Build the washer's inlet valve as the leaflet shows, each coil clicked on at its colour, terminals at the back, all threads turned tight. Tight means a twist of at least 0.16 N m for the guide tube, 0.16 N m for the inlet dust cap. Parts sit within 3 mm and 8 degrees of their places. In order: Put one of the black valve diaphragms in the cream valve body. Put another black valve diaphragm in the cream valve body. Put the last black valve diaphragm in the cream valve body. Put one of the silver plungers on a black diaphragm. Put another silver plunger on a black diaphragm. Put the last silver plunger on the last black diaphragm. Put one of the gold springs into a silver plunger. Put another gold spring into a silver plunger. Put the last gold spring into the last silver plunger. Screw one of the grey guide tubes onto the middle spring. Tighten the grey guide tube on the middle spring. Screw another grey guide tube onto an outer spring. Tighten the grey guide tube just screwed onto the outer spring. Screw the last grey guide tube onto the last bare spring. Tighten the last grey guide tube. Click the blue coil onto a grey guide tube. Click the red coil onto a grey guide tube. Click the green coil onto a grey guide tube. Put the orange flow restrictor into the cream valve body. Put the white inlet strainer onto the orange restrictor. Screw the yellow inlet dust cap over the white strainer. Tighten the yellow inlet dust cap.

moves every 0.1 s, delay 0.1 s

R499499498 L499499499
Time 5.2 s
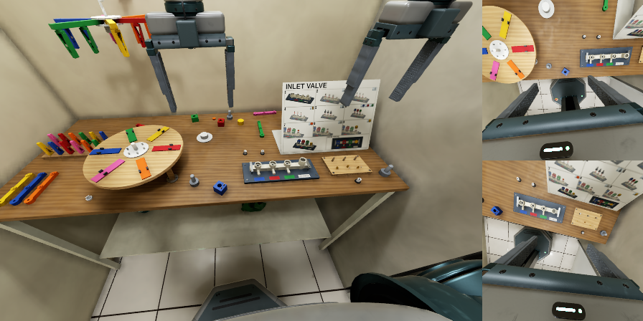C546 R578546349500600500598500518128e631483282 L474549347500600500598500518128e400494308

R496499496
R492501493500501500500
R483503487500502500500
R472505479500504500500
R460507470501505500500
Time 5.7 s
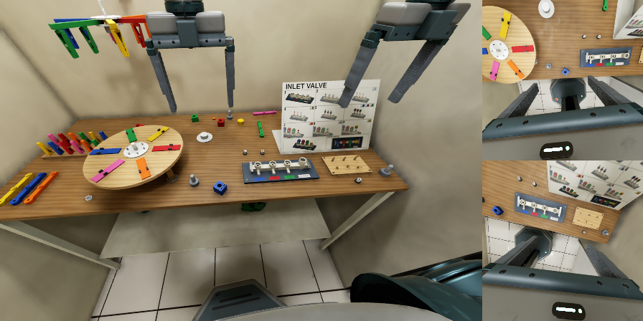C546 R575546347500600500599500517128e630482281 L474549347500600500598500518128e400494308

R450509463501506500500
R448510461500506500500e480482502
R452509464500505500500e482487508 L499499498
R463508471499504500500e487493510
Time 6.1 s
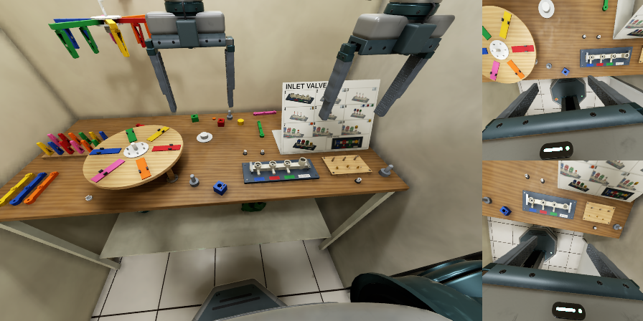C546 R558550334501600501600499509128e623475281 L474549347500600500598500518128e400494308

R474506480499503501500e492498510
R484503488e496500508
R492500493500501501500e499501506
Re500501504
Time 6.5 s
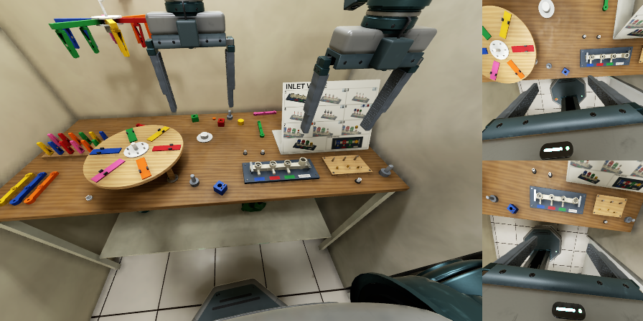C546 R550552328501600500600499506128e621474283 L474549347500600500598500518128e400494308

R499499498
hold
hold
hold
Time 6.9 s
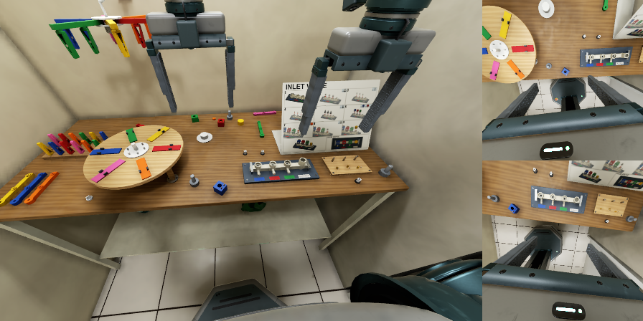C546 R550552328500600500600500506128e621474283 L474549347500600500598500518128e400494308

hold
R498498498
hold
R498498498
hold
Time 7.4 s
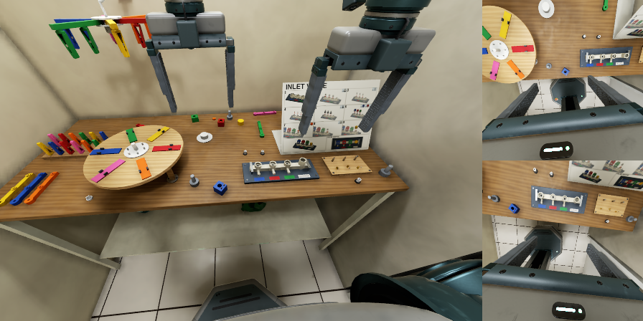C546 R549552328500600500600500506128e621474283 L474549347500600500598500518128e400494308

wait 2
B500500495
B500500487
B500499477
B500499469
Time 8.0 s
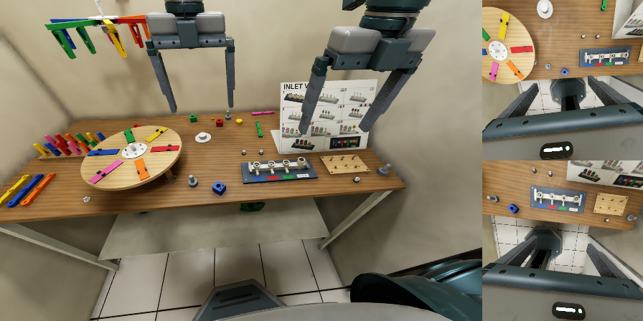C546 R549552327500600500600500506128e622474281 L474549347500600500598500518128e401494309

B500499461
B500498453
B499498446
B499498439
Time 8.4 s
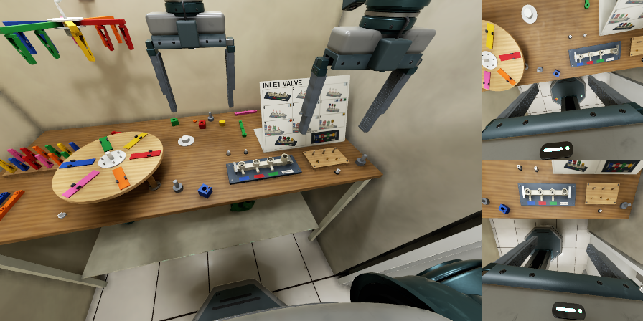C546 R549552327500600500600500506128e623474280 L474549347500600500598500518128e402494310

B499498433
B500498429
B500498425
B500497421
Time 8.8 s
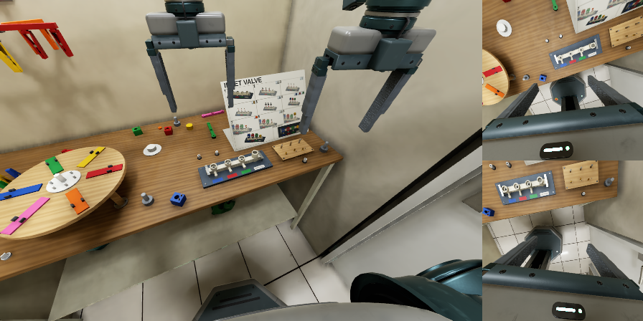C546 R549552327500600500600500506128e623474279 L474549347500600500598500518128e403494311

B499497419
B499497418
B499498417
B500498418
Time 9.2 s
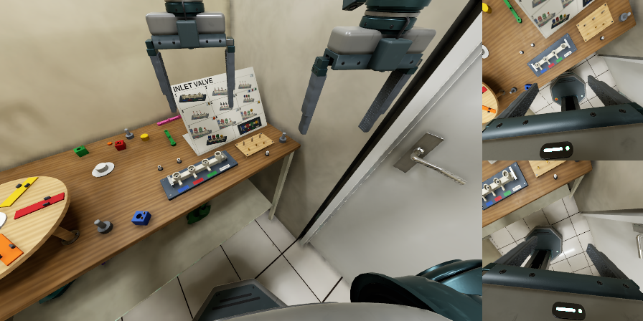C546 R549552327500600500600500506128e623474279 L474549347500600500598500518128e403494311

B500498420
B499497423
B499497426
B500498431
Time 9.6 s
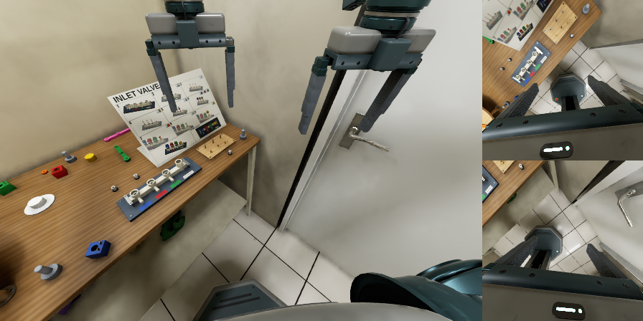C546 R549552327500600500600500506128e623474279 L474549347500600500598500518128e403494310

B500498436
B499498442
B499498449
B500499457
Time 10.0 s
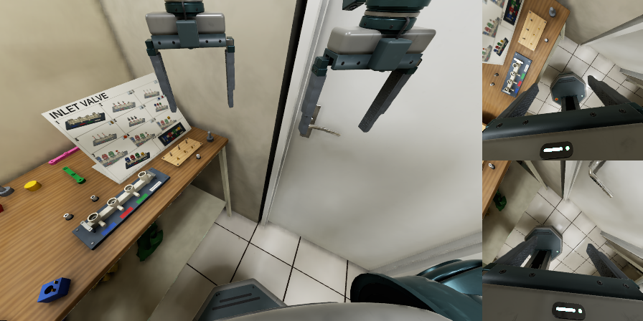C546 R549552327500600500600500506128e621474283 L474549347500600500598500518128e400494308

B500499465
B500499473
B500499481
B500500490
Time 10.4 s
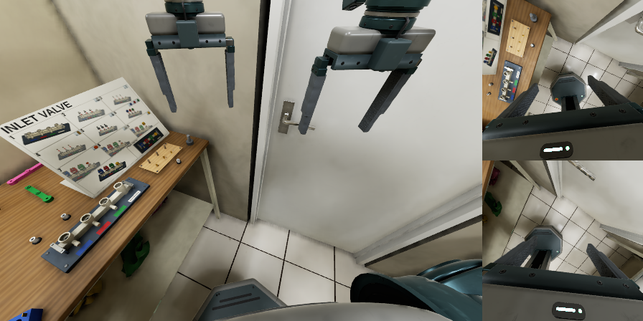C546 R549552328500600500600500506128e621474283 L474549347500600500598500518128e400494308

hold
hold
hold
hold
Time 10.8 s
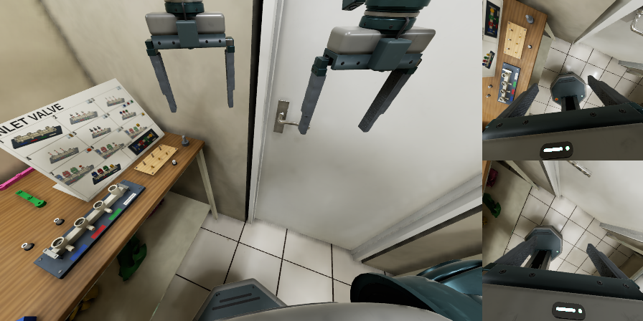C546 R549552328500600500600500506128e621474283 L474549347500600500598500518128e400494308

hold
L496504501500500500460
L490510503500500500460
L480522508500500500460
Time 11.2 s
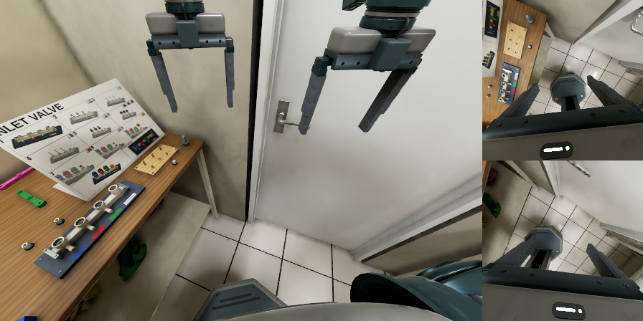C546 R549552328500600500600500506128e621474283 L474550348500600500598500518094e399495308

L471532513501500500460
L462544518501500500460
L456551521500500500481e468534502
L454555522e468536501
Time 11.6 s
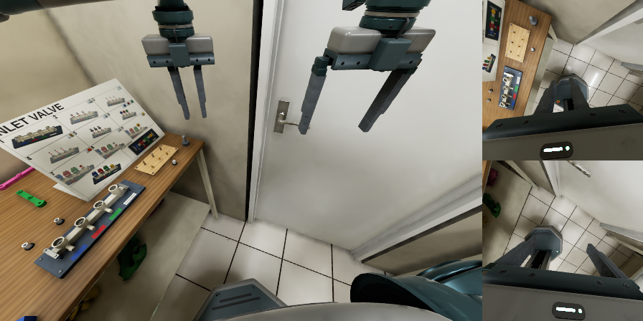C546 R549552328500600500600500506128e621474283 L464562353500600500598500518029e390505309

L453556522500500500500e469536499
L453556522e471536498
L453556523
L453557523
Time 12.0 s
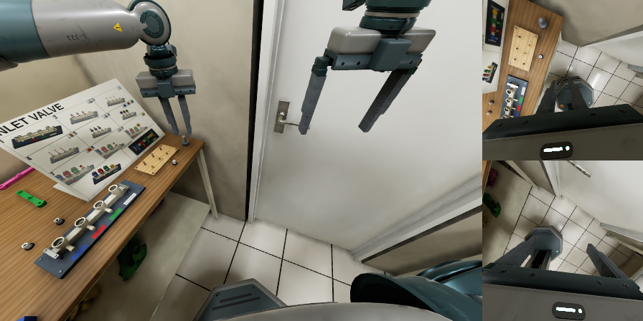C546 R549552327500600500600500506128e621474283 L448582361500600500598500518029e380517308

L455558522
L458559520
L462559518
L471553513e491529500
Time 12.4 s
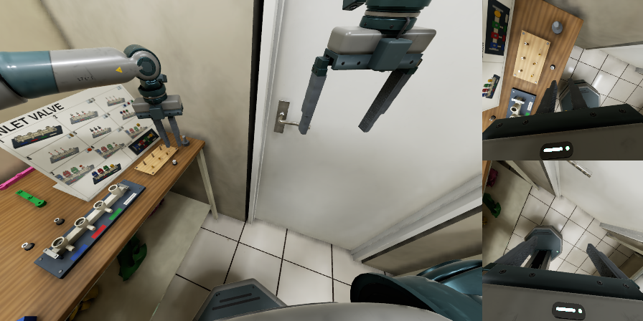C546 R549552327500600500600500506128e621474283 L434599368500600499598500518029e374527308

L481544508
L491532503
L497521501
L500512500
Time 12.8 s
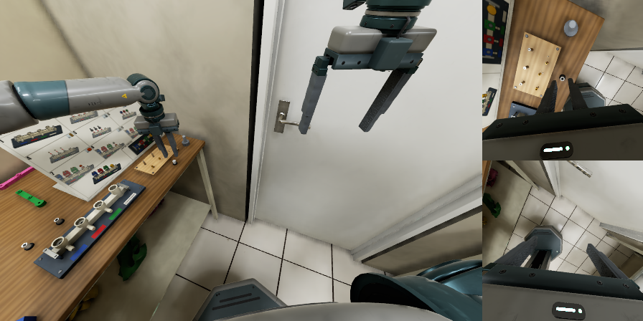C546 R549552327500600500600500506128e621474282 L426617372500600500598500518029e371537308

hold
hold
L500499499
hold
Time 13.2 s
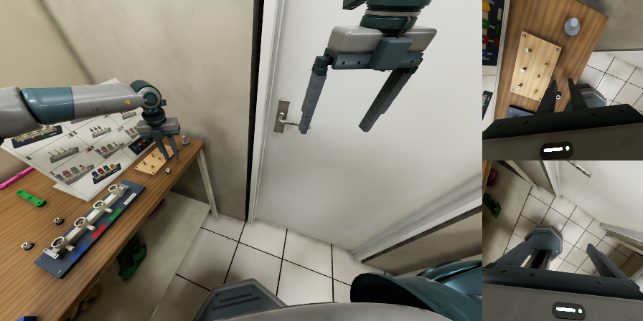C546 R549552327500600500600500506128e621474283 L426619372500600500598500518029e371538308

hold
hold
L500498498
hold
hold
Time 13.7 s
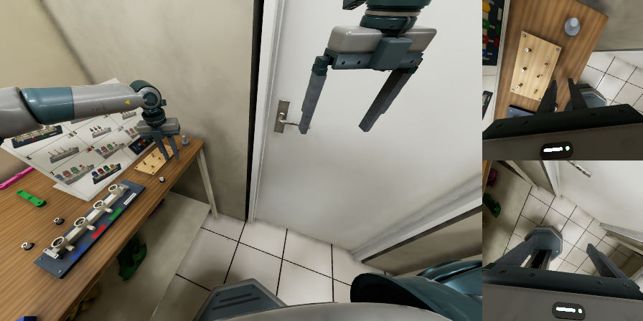C546 R549552327500600500600500506128e621474283 L426619372500600500598500518029e371538308

hold
L499496494
L497492488
L494485476
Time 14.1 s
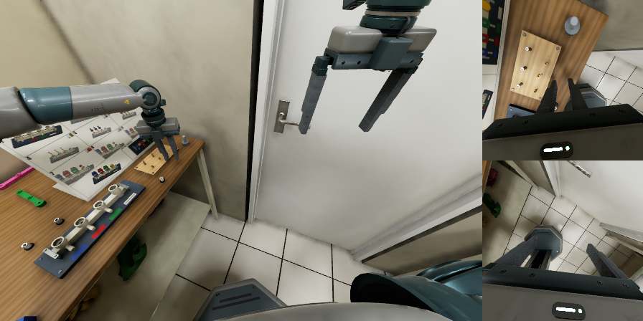C546 R549552327500600500600500506128e621474282 L426618370500600500598500518029e370537307

L492481465
L490484453
L489491449
L490503457
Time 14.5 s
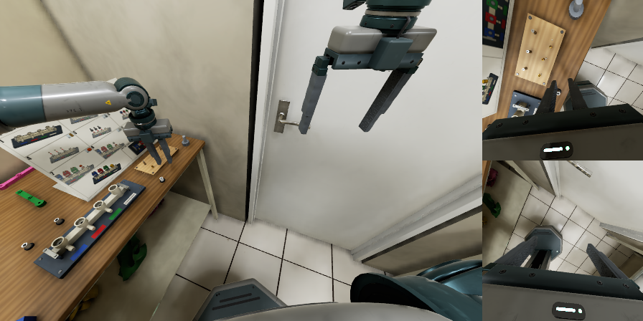C546 R549552327500600500600500506128e621474283 L423613357500600501598500518029e361534298

L493512470
L497517483e493507494
L499516493e498505499
L500510497
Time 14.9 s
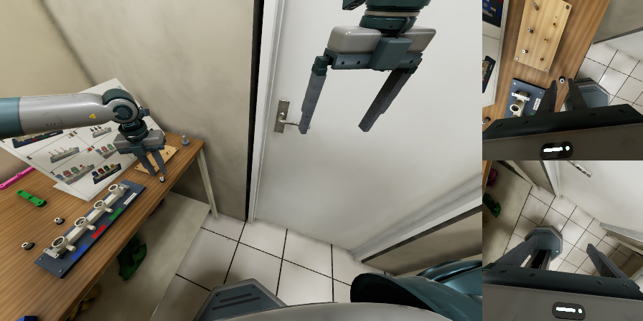C546 R549552328500600500600500506128e621474283 L421618349500600500598500518029e357536294

hold
hold
hold
hold
L500505499
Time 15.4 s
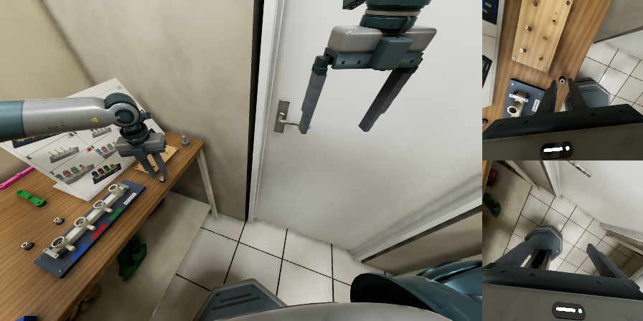C546 R549552328500600500600500506128e621474283 L421619349500600500598500518029e358537295

L499511499
L499514499
L499513499
L500508499
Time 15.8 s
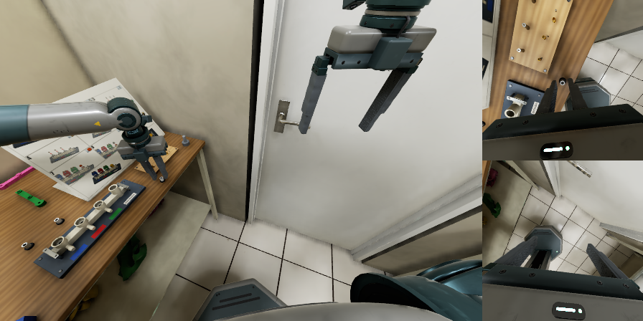C546 R549552328500600500600500506128e621474283 L421623349500600500598500518029e357539295

hold
hold
L500499499500500500480
hold
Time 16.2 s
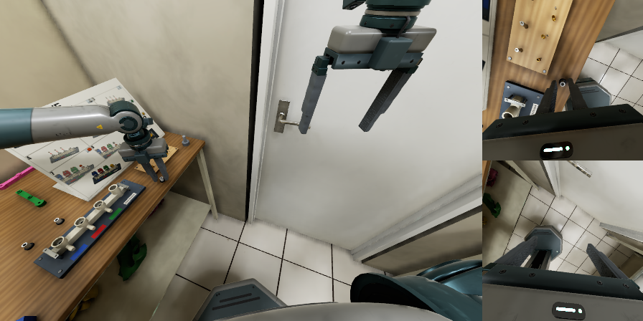C546 R549552328500600500600500506128e621474283 L421624349500600500598500518029e357539295

L500500499
hold
hold
L500500499500500500497
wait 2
L500495499
L500489498
L496479496
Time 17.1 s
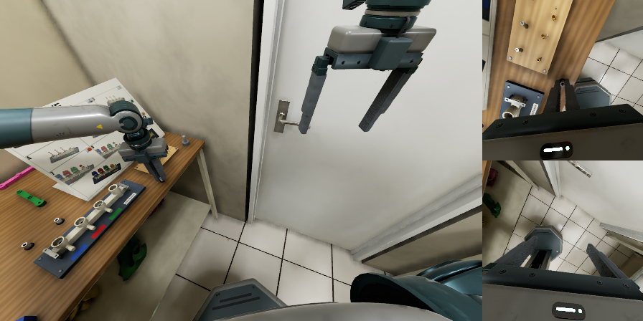C546 R549552328500600500600500506128e621474283 L421624349500600500598500518011e357539295

L491473491
L480468481
L469466472
L459469463e469488451
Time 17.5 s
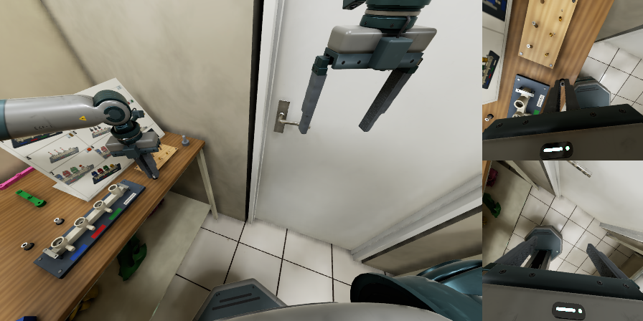C546 R549552327500600500600500506128e621474283 L415613344500600500598500518011e352535287

L453474458
L449480455500500500500
L449484454
L451490456
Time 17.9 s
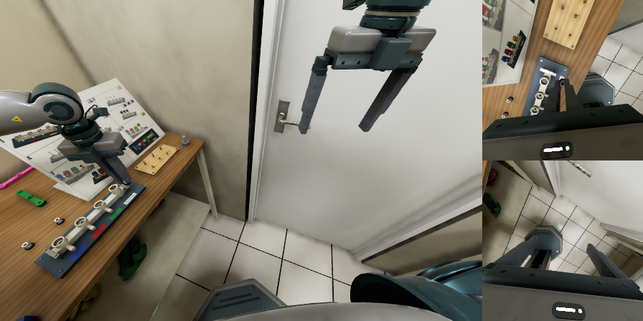C546 R549552328500600500600500506128e621474283 L398605329500600501598499518011e341534266

L456496460
L467505470
L478512480
L489515490e497505489
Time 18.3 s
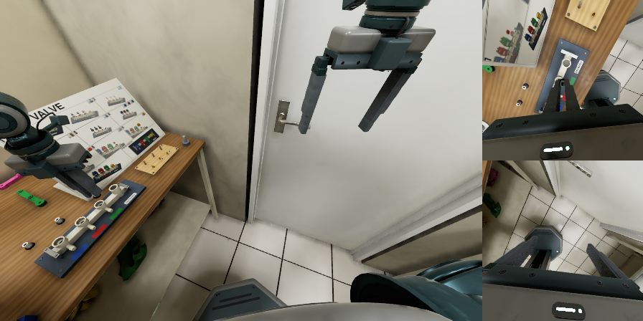C546 R549552328500600500600500506128e621474283 L385606318501600501598499518011e335539249

L496514495
L500509498
hold
hold
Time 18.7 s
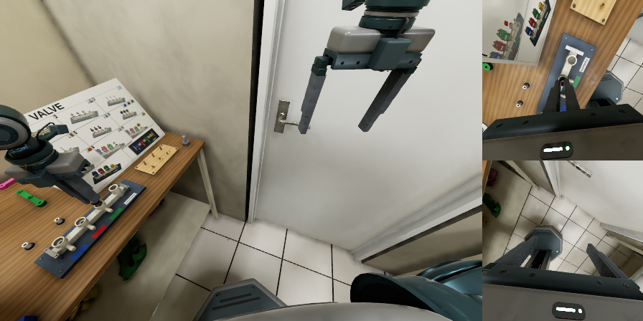C546 R549552328500600500600500506128e621474283 L384610317500600500598500518011e334540248

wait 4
L501499500
hold
hold
hold
L501502500
L501505500
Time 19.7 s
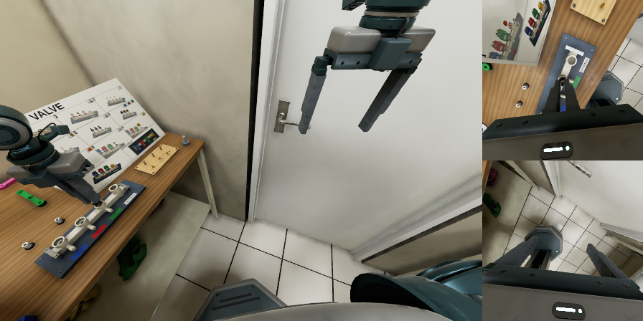C546 R549552328500600500600500506128e621474283 L384611317500600500598500518011e334540248

L501508499
L501509499
L501509499
L500508499
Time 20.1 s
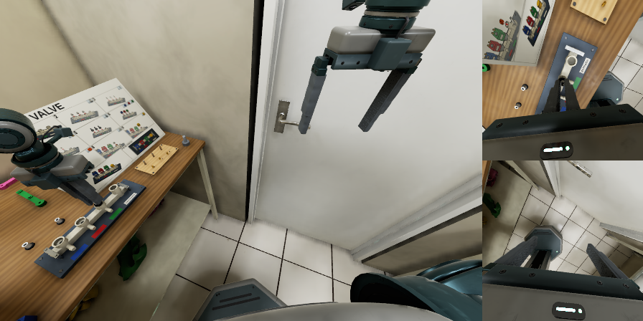C546 R549552328500600500600500506128e621474283 L384614317500600500598500518011e334541249

L500505499
hold
L501500499
hold
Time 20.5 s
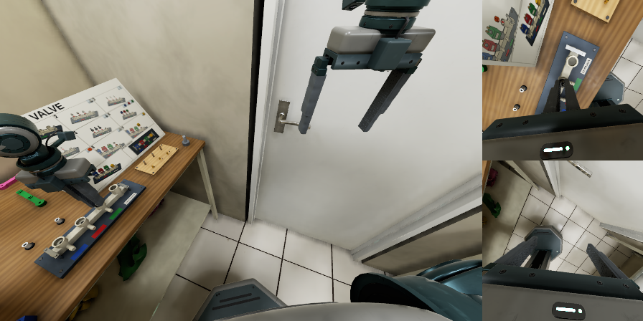C546 R549552328500600500600500506128e621474283 L384616317500600500598500518011e334542249

hold
L501499499500500500510
hold
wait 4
L501493500
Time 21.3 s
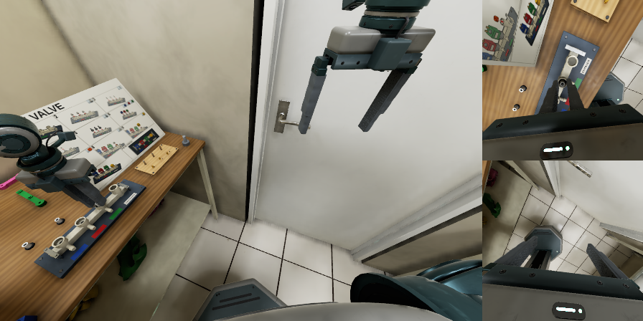C546 R549552328500600500600500506128e621474283 L384616317500600500598500518021e334542249

L499487499
L493482497500499500500
L483482493500496500507
L466487488500492500500
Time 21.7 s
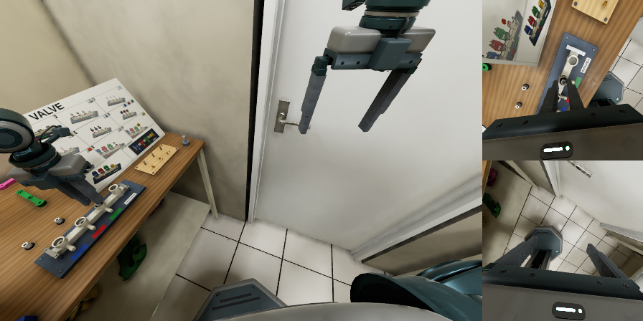C546 R549552328500600500600500506128e621474283 L382611317500600500598500519028e334541246

L450495484500488500500
L438504481500485500500
L436510479500484500500
L447517482500487501500
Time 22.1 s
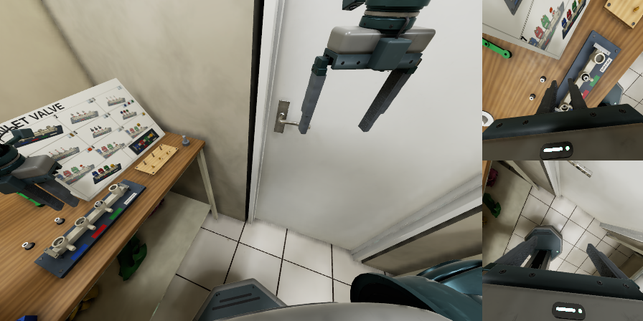C546 R549552328500600500600500506128e621474283 L363611311501600500594499535028e332546231

L462521487500491501500
L480521493
L492517497500498501500
L499510499
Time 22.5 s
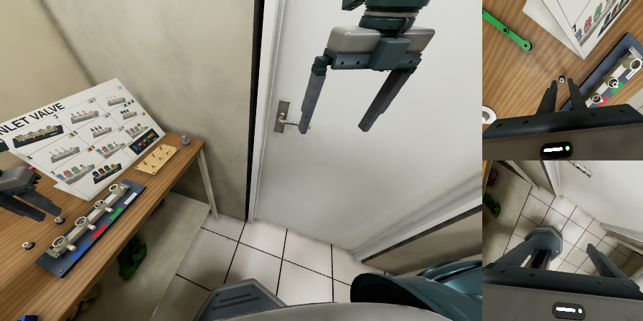C546 R549552328500600500600500506128e621474283 L353618308501600500591499542028e332549226

hold
hold
hold
L501504499
L501510499
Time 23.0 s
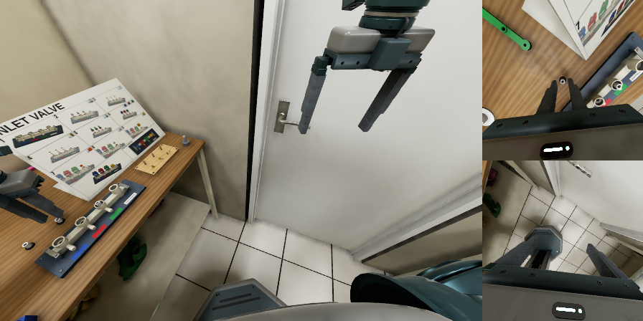C546 R549552328500600500600500506128e621474283 L353620308500600500590500543028e332550225

L501513499
L501512499
L501507499
L501503499
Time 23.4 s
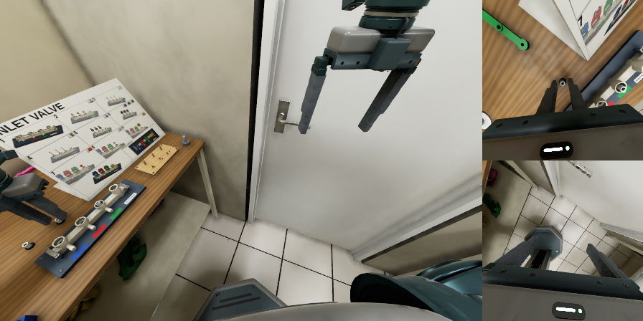C546 R549552328500600500600500506128e621474283 L353624308500600500591500543028e332550225

hold
L501499499500500500481
hold
hold
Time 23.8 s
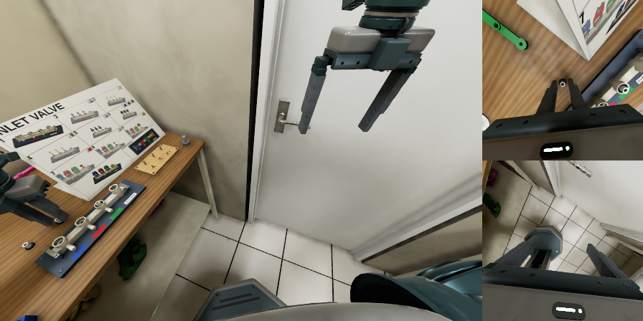C546 R549552328500600500600500506128e621474283 L353625308500600500591500543011e332550225

hold
hold
L501499500500500500497
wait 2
L501494499
L502487499
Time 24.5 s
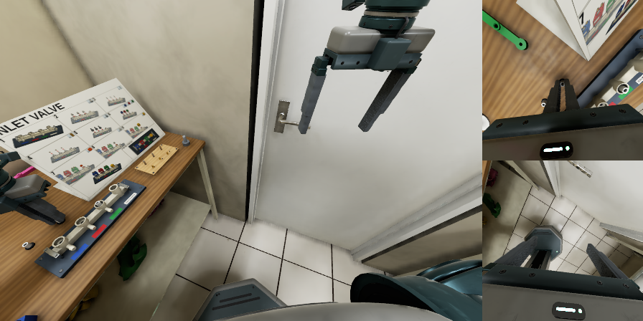C546 R549552328500600500600500506128e621474283 L353625308500600500591500543011e332550226

L508477498
L517469496e501492502
L533463494e500490505
L547462492e501487512
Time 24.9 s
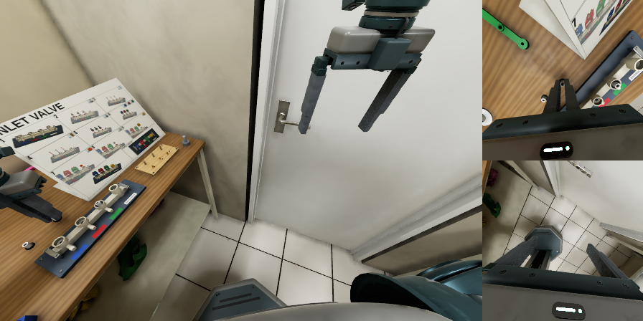C546 R549552328500600500600500506128e621474283 L356617307500600500590500543011e332548226

L555468490e501487517
L554476490
L543489492
L530501494
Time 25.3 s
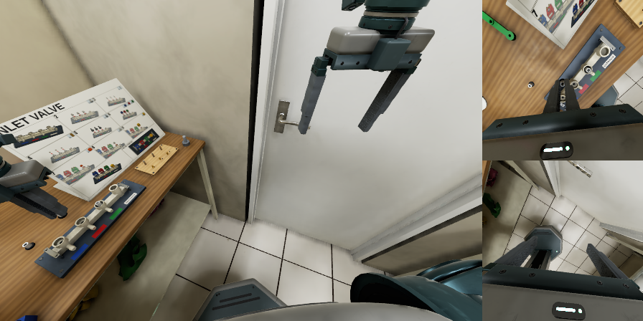C546 R549552328500600500600500506128e621474283 L374607304500600500591500543011e332545231

L516509496
L507512498
L503509498
hold
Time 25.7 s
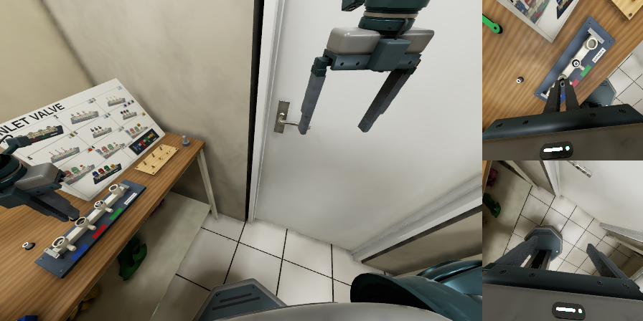C546 R549552328500600500600500506128e621474283 L379610303500600500590500543011e332545233

hold
hold
L501502500
L501505500
L501509499
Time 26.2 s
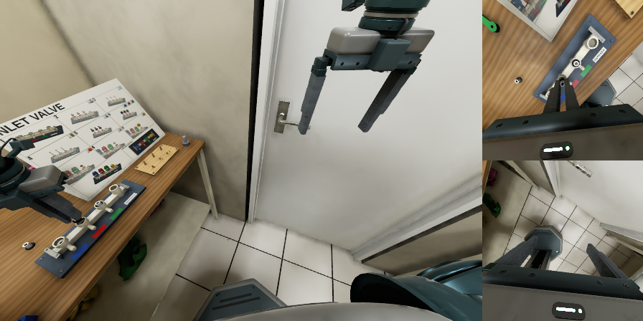C546 R549552328500600500600500506128e621474283 L379611303500600500591500543011e332545233

L500510499
L500510499
L500509499
hold
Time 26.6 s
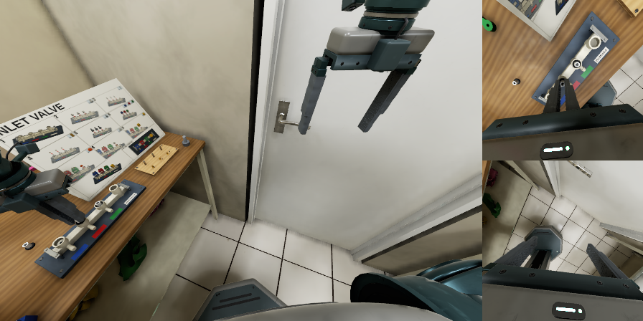C546 R549552328500600500600500506128e621474283 L379615303500600500591500542011e332546233

hold
hold
hold
L501499499500500501510
hold
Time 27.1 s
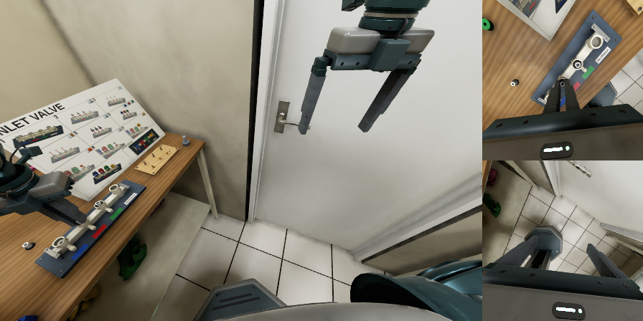C546 R549552328500600500600500506128e621474283 L379616303500600500591500543011e332546233

hold
hold
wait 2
L501494500
L500489499
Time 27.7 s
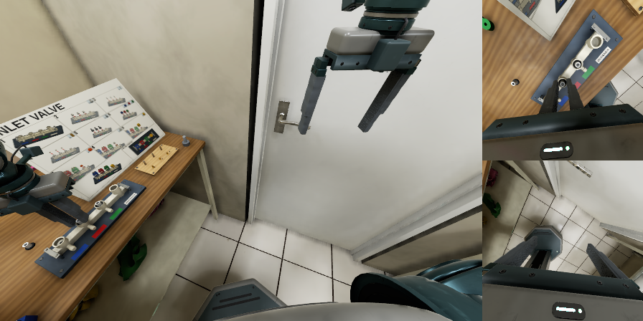C546 R549552328500600500600500506128e621474283 L379616303500600500591500543021e332546233

L496483498501499500500
L489481494500498500508
L476484489500495500500
L462490484500491500500
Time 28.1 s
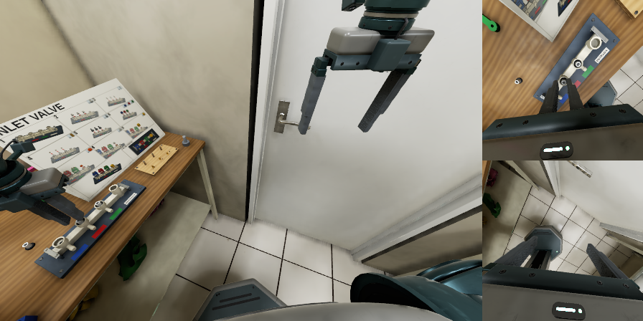C546 R549552328500600500600500506128e621474283 L377611302500600500590500544029e332546229

L449498478500488500500
L442504475500487500500
L441509475500487500500
L446513477500488501500
